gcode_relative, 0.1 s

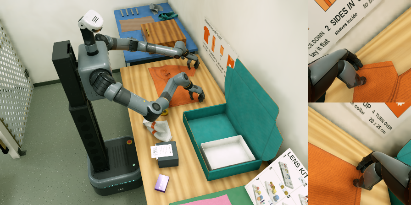R 654 -80 18, 0 0 -100, 98 -18 0, 30, tips 17 24 124, 26 70 125, 6 71 124, -15 71 121. L 751 266 17, 0 0 -100, -100 6 0, 31, tips 17 -23 124, 26 -70 124, 6 -71 125, -15 -71 121. Base. Camera 159 -1285 1214, 12 72 -69, 97 -22 -6

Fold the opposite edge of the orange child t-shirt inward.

T1 G91 G1 X-0.8 Y0.2 Z0.6 A0.0 B0.0 C0.0 S17.0
T1 M100 (thumb) 0.5 5.7 -1.4
T1 M100 (index) -0.5 -3.6 -0.9
T1 M100 (middle) 0.0 -2.3 -0.6
T1 M100 (ring) 0.5 -1.5 0.0
T2 G91 G1 X-0.7 Y0.1 Z-0.2 A0.0 B0.0 C0.0 S16.2
T2 M100 (thumb) 0.5 -7.2 -2.0
T2 M100 (index) -0.5 4.1 -1.0
T2 M100 (middle) 0.0 2.1 -1.0
T2 M100 (ring) 0.5 1.0 0.0
